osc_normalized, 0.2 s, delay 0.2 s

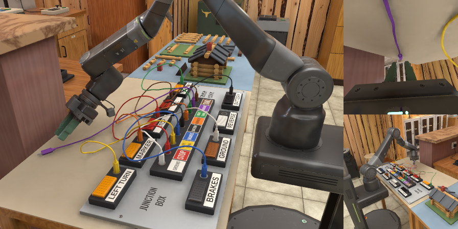R 736 213 50, 45 62 -64, -81 59 0, 21. Base. Camera 181 868 532, 26 -85 -46, -95 -30 0

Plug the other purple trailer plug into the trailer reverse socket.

[0.051, 0.069, -0.077, 0.000, 0.000, 0.000, 0.61, 0.000, 0.000, 0.000]
